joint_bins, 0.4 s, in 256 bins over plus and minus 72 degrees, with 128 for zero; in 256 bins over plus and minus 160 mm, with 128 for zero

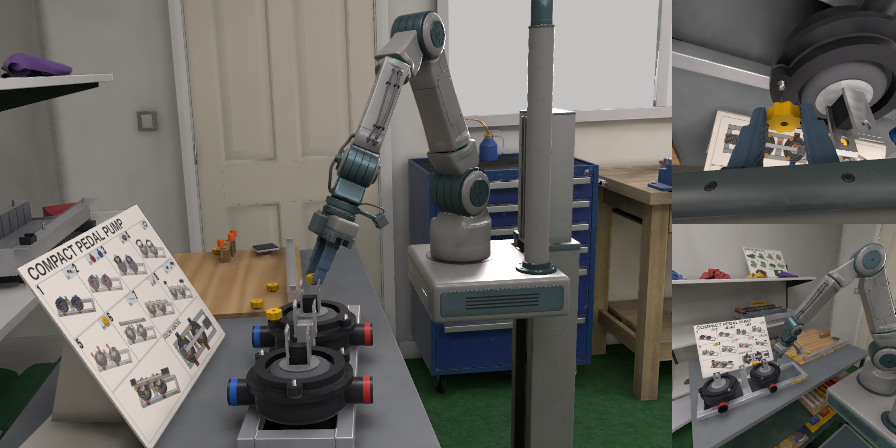R joints -36 17 14 124 -46 22 -112, 418 328 1005, 42 15 -90, -34 94 0, 28. Torso joints 545. Base. Camera 434 1627 1399, -5 -97 -22, -100 6 -4

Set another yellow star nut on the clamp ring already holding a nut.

126 132 125 128 124 126 132 0 128 128 128 128
